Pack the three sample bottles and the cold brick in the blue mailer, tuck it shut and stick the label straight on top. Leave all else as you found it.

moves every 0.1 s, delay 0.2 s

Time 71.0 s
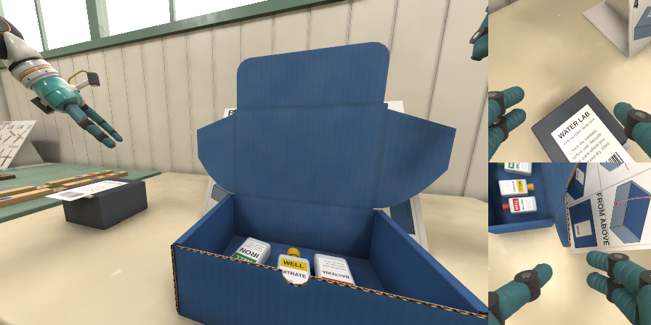C511 R566481293481593533539476589032t500475645i512524647m488524647e632459235 L416508355551579535556501417083t500550645i512450647m488450647e368484265

L452517494500488500500t500498500i500503500m500503500
L456515485500489500500t500501500i500501500m500499500
L467511483500492500500i500499500
L480507486499495500500t500501500i500499500
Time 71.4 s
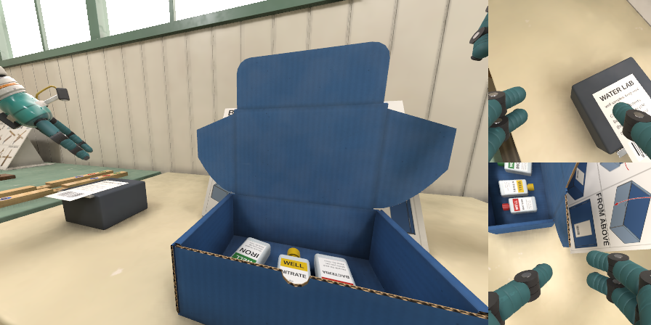C511 R566481293481593533539476589032t500475645i512524647m488524647e632459235 L395515354544579543569501428081t500550645i512452647m488452647e363482255

L491503492499497500500
hold
hold
L500500500
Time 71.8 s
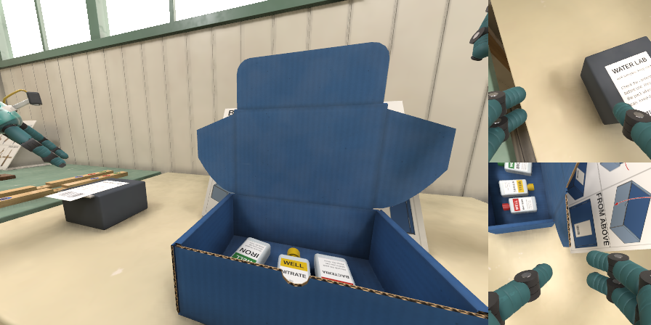C511 R566481293481593533539476589032t500475645i512524647m488524647e632459235 L389517350542579545573500432083t500551645i512451647m488451647e360481250

hold
B500502496
B499506488
B498510480
B497515472
